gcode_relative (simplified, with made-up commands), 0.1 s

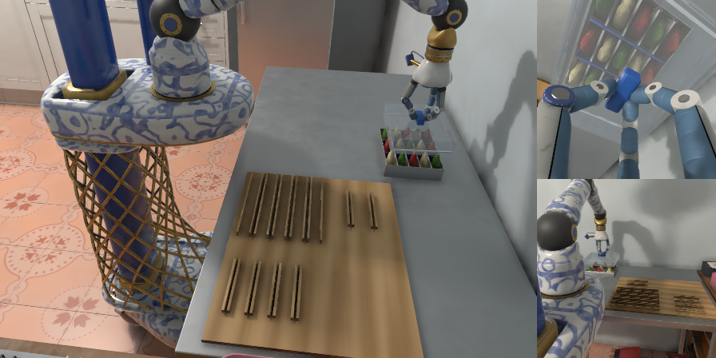R 664 49 132, 0 0 -100, 100 -2 0, 12, tips 0 -19 146, 7 9 142, -7 9 142. Base. Camera 370 -941 629, -8 80 -60, 99 11 2

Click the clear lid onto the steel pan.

G91 G1 X-1.5 Y0.0 Z-3.4 A-0.1 B0.5 C0.2 S0.0
